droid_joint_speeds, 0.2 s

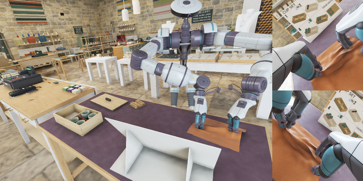R joints 102 20 -109 101 40 -80 110, 697 58 861, 1 0 -100, 97 -26 1, 37, tips 21 30 153, 30 87 155, 6 87 155. L joints 101 51 -101 95 72 -35 15, 776 202 896, 2 -1 -100, -81 59 -2, 0, tips 20 -46 154, 31 -62 155, 5 -58 153. Torso joints 503. Base. Camera 1463 -105 1421, -88 -26 -39, -24 97 -11

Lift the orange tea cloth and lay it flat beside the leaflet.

[-0.01, -0.01, 0.00, -0.02, 0.00, 0.01, -0.01, 0.69, 0.000, 0.000, 0.000, 0.000, 0.000, 0.000, 0.000, 0.000, 0.000, 0.00, -0.01, 0.00, -0.02, 0.02, 0.00, -0.02, 1.00, 0.000, 0.000, 0.000, 0.000, 0.000, 0.000, 0.000, 0.000, 0.000, -0.001, 0.000, 0.000, 0.00]
